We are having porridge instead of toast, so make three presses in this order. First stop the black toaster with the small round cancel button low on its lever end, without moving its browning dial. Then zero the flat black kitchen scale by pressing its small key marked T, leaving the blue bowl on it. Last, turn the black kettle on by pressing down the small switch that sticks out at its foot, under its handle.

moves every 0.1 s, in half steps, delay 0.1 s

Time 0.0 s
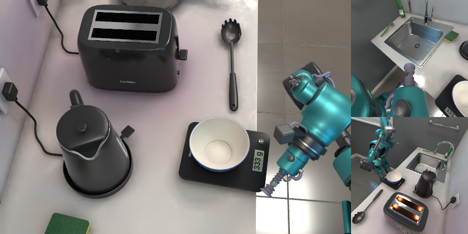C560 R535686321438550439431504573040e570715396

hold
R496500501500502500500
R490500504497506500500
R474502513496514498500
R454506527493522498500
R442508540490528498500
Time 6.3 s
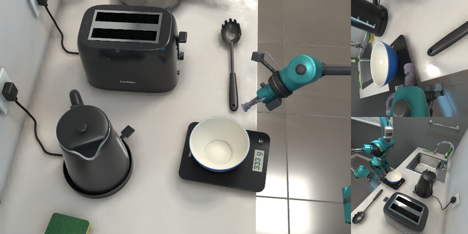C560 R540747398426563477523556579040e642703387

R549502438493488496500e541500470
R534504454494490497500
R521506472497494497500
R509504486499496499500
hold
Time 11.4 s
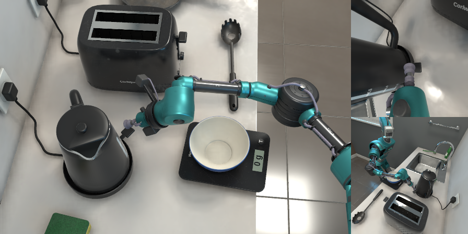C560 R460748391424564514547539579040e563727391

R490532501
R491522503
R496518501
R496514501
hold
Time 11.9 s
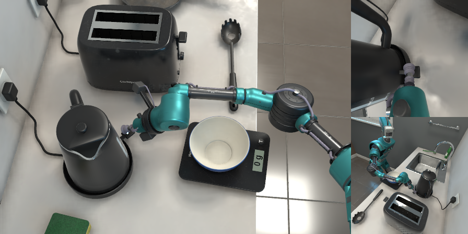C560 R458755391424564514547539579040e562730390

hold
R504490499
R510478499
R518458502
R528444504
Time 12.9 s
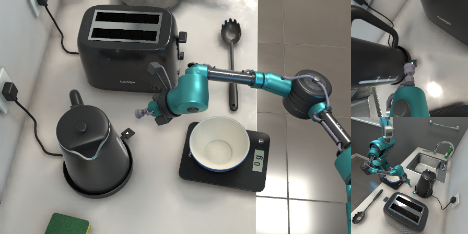C560 R471735394424564514547539579040e574722397

R518482508
R508492503
hold
R500500500
hold
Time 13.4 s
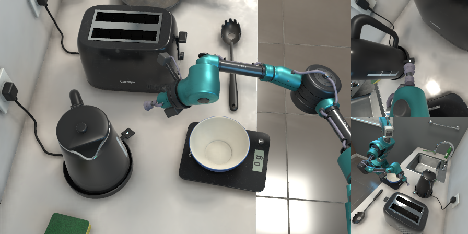C560 R475732395424564514547539579040e576721398

hold
hold
hold
hold
hold
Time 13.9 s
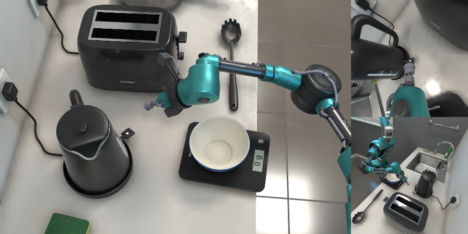C560 R475732395424564514547539579040e576721398

hold
hold
hold
hold
hold
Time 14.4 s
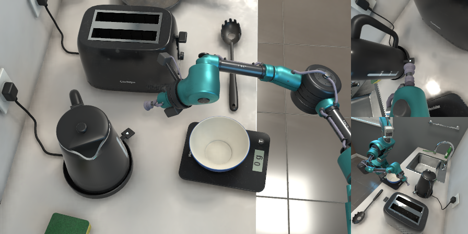C560 R475732395424564514547539579040e576721398

done
